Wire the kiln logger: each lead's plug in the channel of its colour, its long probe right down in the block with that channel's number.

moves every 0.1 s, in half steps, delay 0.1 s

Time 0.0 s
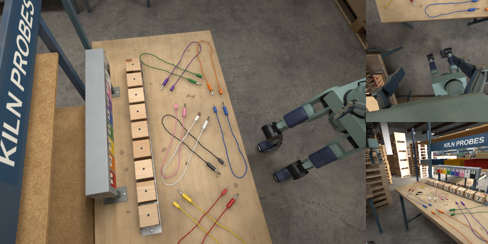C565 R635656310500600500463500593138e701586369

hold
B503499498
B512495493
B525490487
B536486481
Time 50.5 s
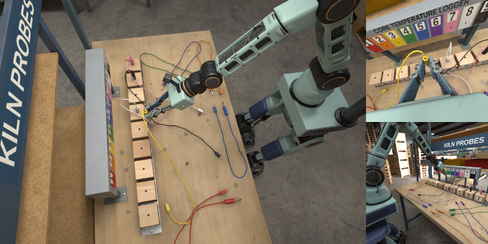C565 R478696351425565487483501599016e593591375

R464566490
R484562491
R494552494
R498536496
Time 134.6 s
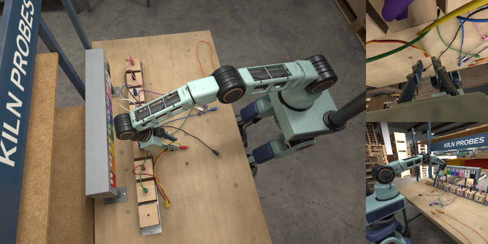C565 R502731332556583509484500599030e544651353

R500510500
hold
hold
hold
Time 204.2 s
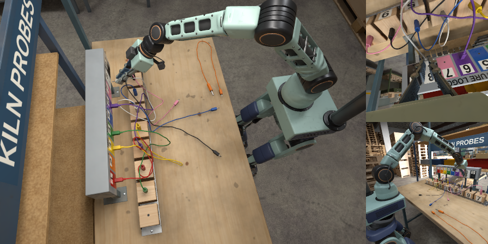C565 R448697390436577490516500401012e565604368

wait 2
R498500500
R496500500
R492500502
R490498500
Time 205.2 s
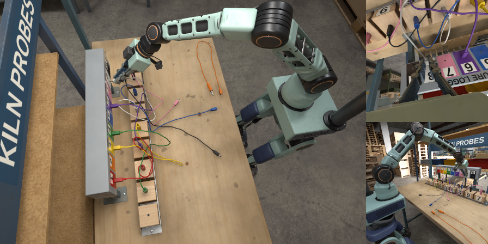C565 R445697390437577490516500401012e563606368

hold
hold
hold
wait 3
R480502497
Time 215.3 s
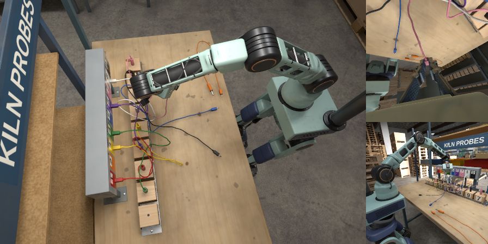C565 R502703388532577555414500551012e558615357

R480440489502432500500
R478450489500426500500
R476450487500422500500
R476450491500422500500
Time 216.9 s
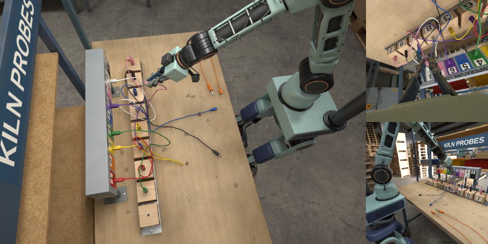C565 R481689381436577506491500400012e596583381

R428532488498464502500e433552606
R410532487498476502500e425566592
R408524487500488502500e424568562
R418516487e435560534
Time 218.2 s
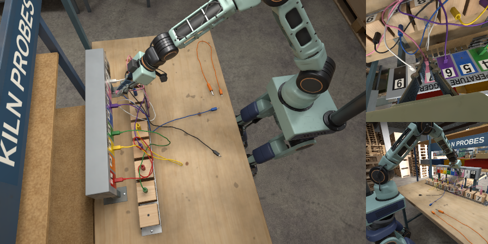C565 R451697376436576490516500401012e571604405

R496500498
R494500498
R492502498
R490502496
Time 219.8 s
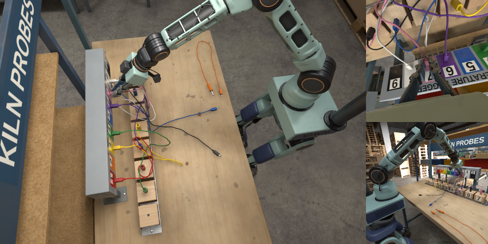C565 R445697375438578490516500401012e566610405

hold
R490502498
R502500500
R506498500
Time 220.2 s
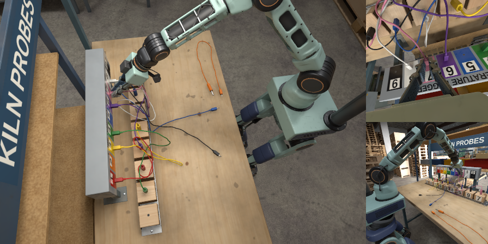C565 R445697375437577490516500401012e566610405

hold
hold
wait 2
R504498500500500500510
R506496500500500500505
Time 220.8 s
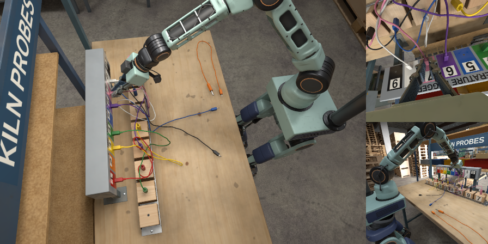C565 R445697375437577490516500401012e567608405

hold
hold
R500500502500500500510
R508490502
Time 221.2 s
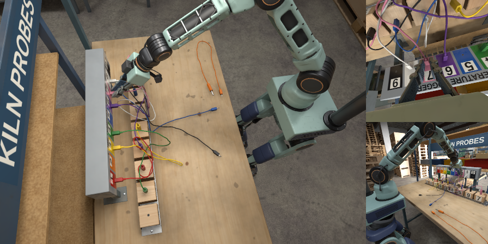C565 R446697375437577490516500401017e568608405

R520478503500500500513
R542468507
R560464508500502500500
R578468510500512500500
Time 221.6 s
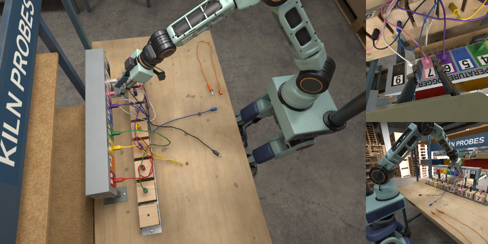C565 R451693376437577490516500401030e572603406

R586480507500522500500
R582496501500536498500
R576508500500548498500e543454397
R568514496500556498500
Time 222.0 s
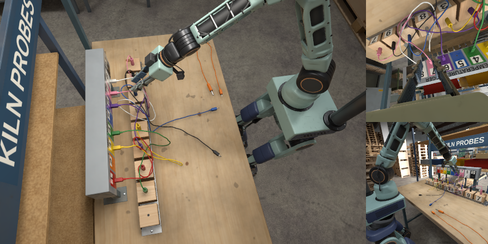C565 R468688378435576500500500400030e587589393

R564518498500564498500
R562520498502570498500
R564522496502574500500
R568524496502576500500
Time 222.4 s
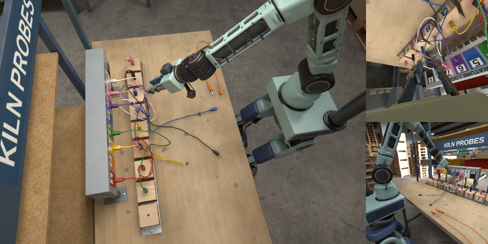C565 R483692378442577528456499410030e591585376

R568526498502578498500
R566530498500578498500
R566534498500578498500
R564536498502578498500
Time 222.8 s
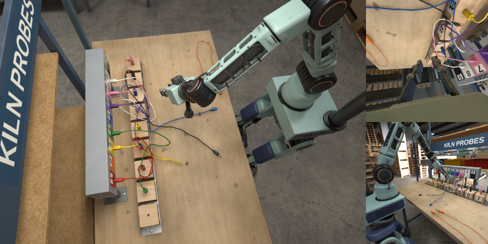C565 R496696377463577552418499443030e584589368

R562540498500578498500
R560544500500576498500
R558546504500576498500
R558546502500576498500
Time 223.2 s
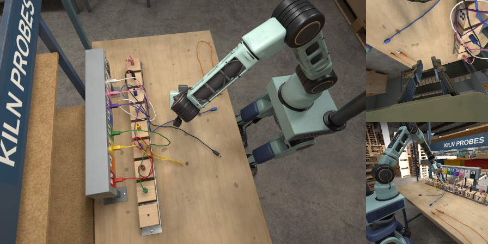C565 R511705378502577564400499504030e573598362

R558546504500576500500
R558546504500576500500
R558546506500576500500
R558548506498574500500
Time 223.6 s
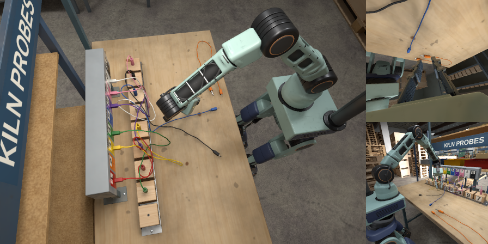C565 R524715378537577552419499558030e563607363

R556550506498570500500
R548550505500560500500
R536550505500546498500
R524546503498530500500
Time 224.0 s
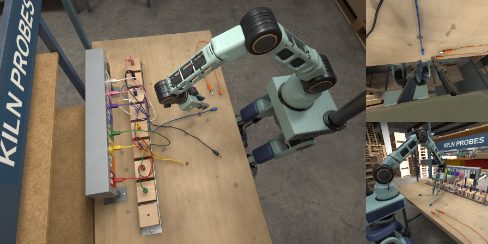C565 R536726379558577527459499591030e558612370

R512536502498514500500
R504522500
R500510500
hold
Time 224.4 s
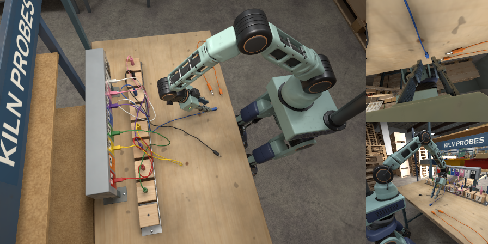C565 R539734380562576518472500596030e555616373

hold
hold
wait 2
R512508504
R524518507500502500500
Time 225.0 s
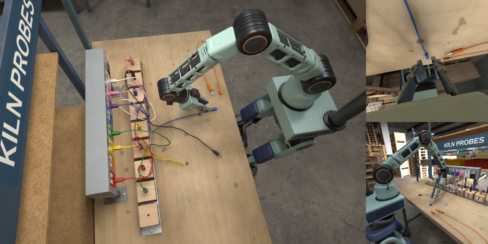C565 R539734380562577518472500596030e555616373

R534528511
R538536513
R530538509
R516534504
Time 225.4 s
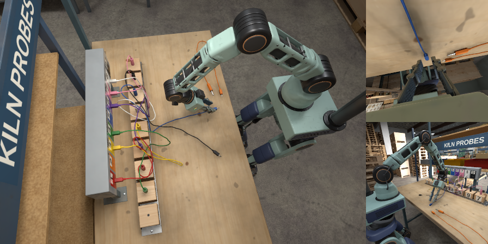C565 R546740382562577517473500596030e555616374

R508524502
R504514502
R500506500
hold
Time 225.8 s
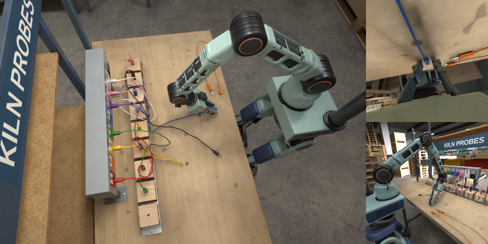C565 R548745383562576517473500596030e553619374

hold
R500504500500502502490
R500504500500502502490
R500506500500500500490
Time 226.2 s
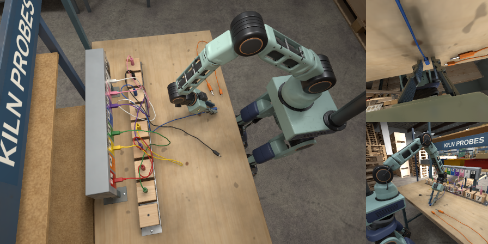C565 R548745382562577517473500596025e553619374

R498504502500500500479
hold
hold
hold
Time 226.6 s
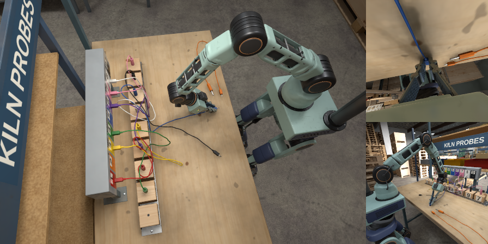C565 R548745383562577517473500596012e553619374

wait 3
R500490500
R500474500
R500448498
R498426498500496500500
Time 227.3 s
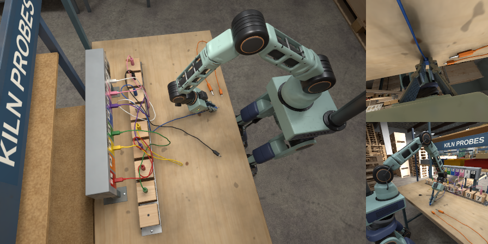C565 R548743383562577517473500596012e555617374

R492412494500488498500
R484408490500476498500
R472412485502460498500
R463420479502446498500
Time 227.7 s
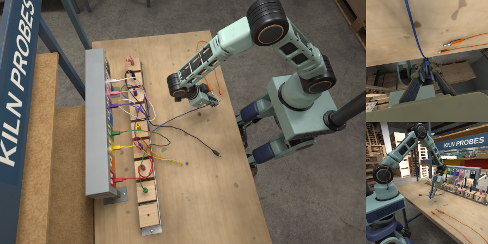C565 R547725382559577522464500593012e563606372

R455426473502432498500
R451430473500426500500
R451432471500422500500
R453432473502422500500
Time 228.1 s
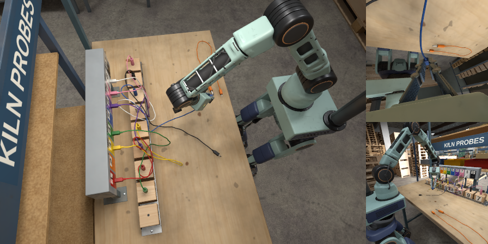C565 R538708376543577548426500567012e572599365

R453432473502424500500
R453432475500426500500
R453432475500426500500
R453434477500424500500
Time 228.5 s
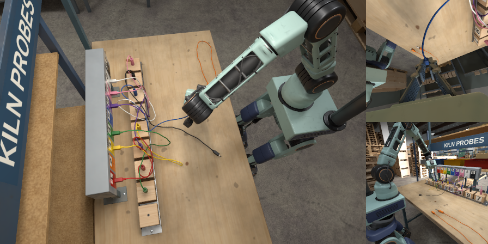C565 R527693371509577563401500515012e584590362

R449444476500422500500
R447458476500424500500
R443480476500424500500
R437498474500424500500
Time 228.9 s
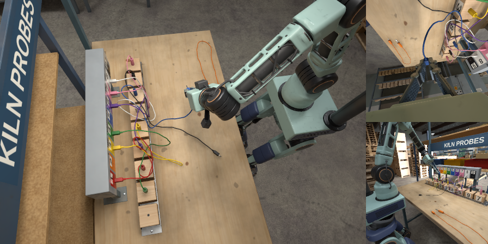C565 R516681365473577558409500458012e598583366

R433514472500424500500
R429526472498424500500
R429532472498424500500
R429532474498424500500
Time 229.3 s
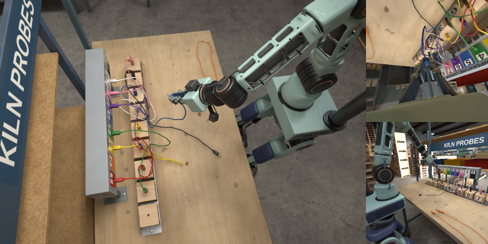C565 R502683359446577535446501416012e604581369

R425532474498428500500
R419532476498434500500
R411534479498448502500
R401532481498464502500
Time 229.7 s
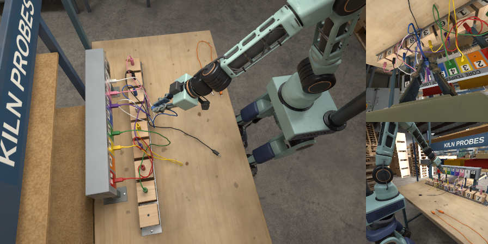C565 R486690353436577502498501400012e596583375

R397528483498480500500
R402522487
R422516490498500502500
R442510494
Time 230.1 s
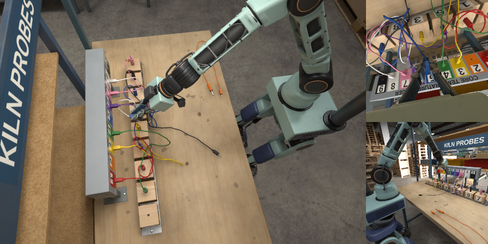C565 R465696349437577490516501401012e577594384

R462504497
R476502499
hold
hold
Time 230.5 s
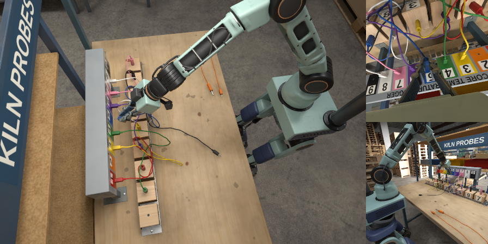C565 R456697348436576490516500401012e570599385

R500500500
hold
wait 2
R498502500
R496502500
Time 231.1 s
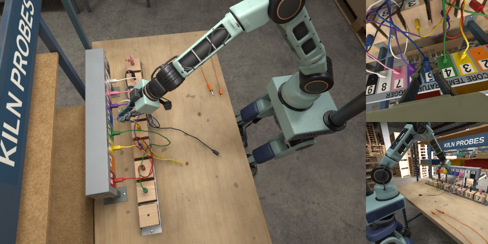C565 R455697348436576490516500401012e570600385

R494500500
R492500500
R488500498
R486500498
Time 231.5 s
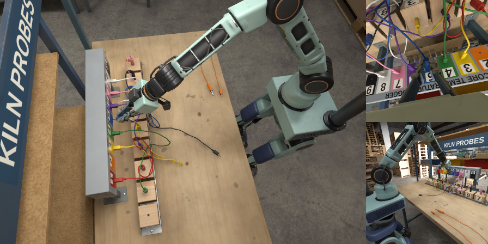C565 R454697347436576490516500401012e569601385

R488500498
R490500500
hold
hold
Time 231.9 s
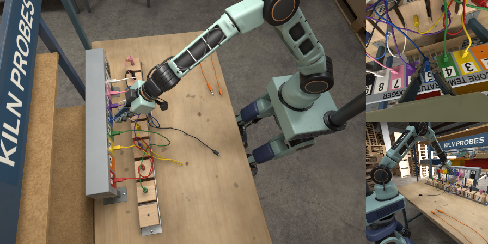C565 R452697347437577490516500401012e567602385

R480502497
R466504495
R466506495
R468508497
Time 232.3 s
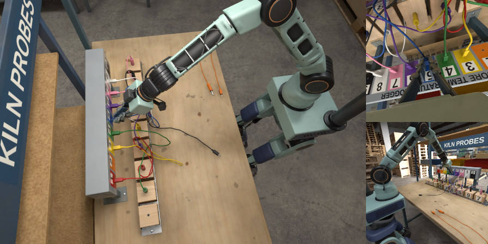C565 R450697347437577490516500401012e565604386

hold
hold
R488504498
R502502500
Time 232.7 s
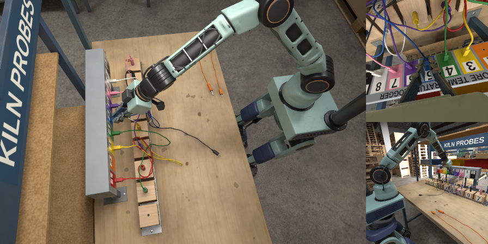C565 R450697347438578490516500401012e564605386

R506500500
hold
hold
hold
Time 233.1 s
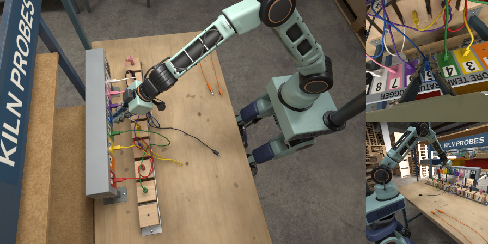C565 R450697347436576490516500401012e566603385

hold
R504500500500500500510
R506498500500500500505
R506496502500500500513
R510488504
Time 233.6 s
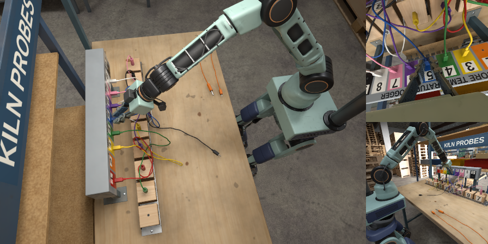C565 R450697347436576490516500401017e566603385

R520478503500500500513
R542466505
R564462506500504500500
R576466508500514498500
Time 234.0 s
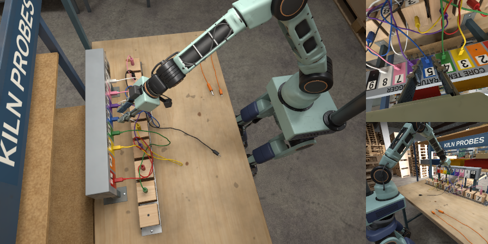C565 R455693348436576490516500401030e572598386

R582478503500524498500
R580494496500542498500
R570502490500558498500
R560508484502570500500e508500434
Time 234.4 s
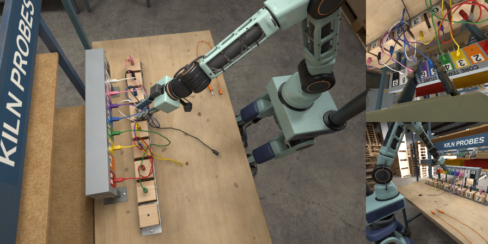C565 R475688348436577505492499400030e586588376

R554512486502576500500
R552514484500580500500
R551516482500580498500
R551516482502578498500
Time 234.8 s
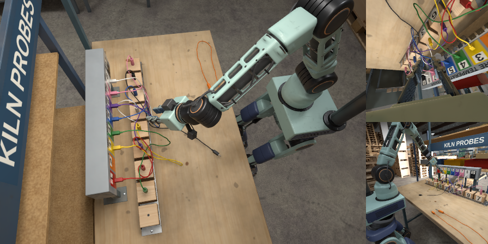C565 R486690345448577538440499420030e585590363

R552516484502580498500
R552516484502578500500
R552516486500578500500
R548520489500578500500
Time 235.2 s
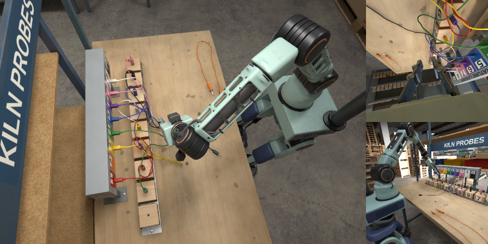C565 R498693342479577561406499467030e575600350

R546524491500578498500
R544530491500576498500
R542532493502576500500
R542536495502578500500
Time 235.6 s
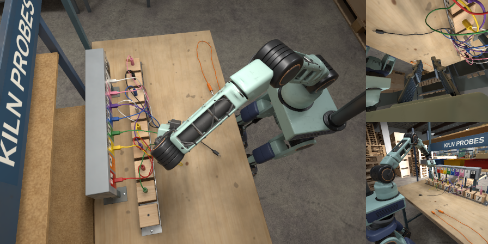C565 R508698340516577562403500525030e565612344

R540540495500578500500
R540540497498576500500
R540538497498576500500
R542538497500576500500
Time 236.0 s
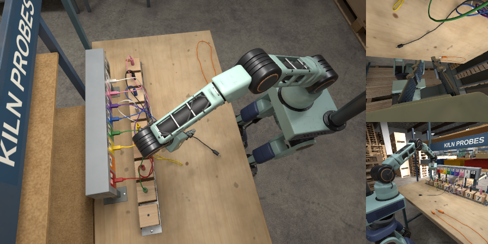C565 R517707338547577543433500574030e557623346

R542538497500576500500
R544538497498578500500
R544536497498578500500
R546538499500578500500
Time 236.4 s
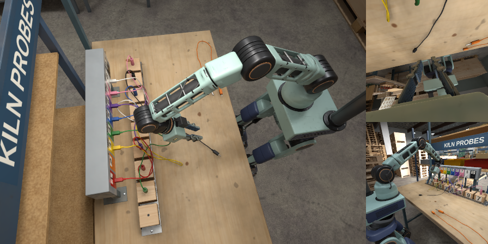C565 R526715338563577510485500599030e555621355

R544538497500576500500
R542540497498572500500
R540544499498566500500
R532546499500552502500
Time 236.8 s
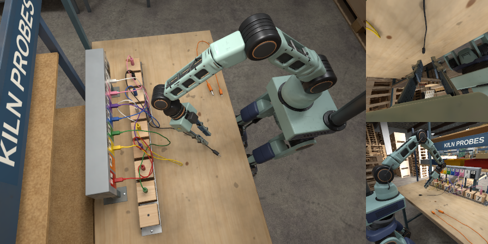C565 R536724337559576474540500592030e558613366

R524544499502538502500
R514538500500522500500
R506528500
R500516500500502500500
